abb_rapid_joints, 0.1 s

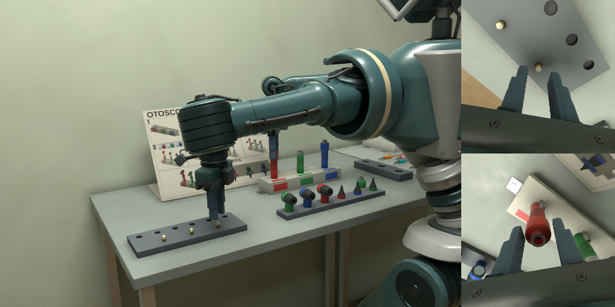R joints 88 -14 -89 50 -93 90 -166, 497 124 922, 1 -1 -100, 76 -65 2, 36. L joints 109 98 -123 124 -100 79 -114, 299 415 859, 0 0 -100, 62 -79 1, 26. Torso joints 369. Base. Camera -587 796 1248, 87 -42 -24, -44 -89 -5
T_ROB_R: MoveAbsJ [87.8,-14.1,-89.4,49.8,-93.2,90.0,-165.8], vmax, fine, tool0;
T_ROB_R: g_MoveTo 35.9;
T_ROB_L: MoveAbsJ [108.7,97.7,-123.1,124.3,-100.2,79.1,-113.6], vmax, fine, tool0;
T_ROB_L: g_MoveTo 25.9;
Set_torso [369.3];
Set_base [0.0,0.0,0.0];

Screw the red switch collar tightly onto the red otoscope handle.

T_ROB_R: MoveAbsJ [87.8,-14.2,-89.4,49.8,-93.2,90.0,-166.0], vmax, fine, tool0;
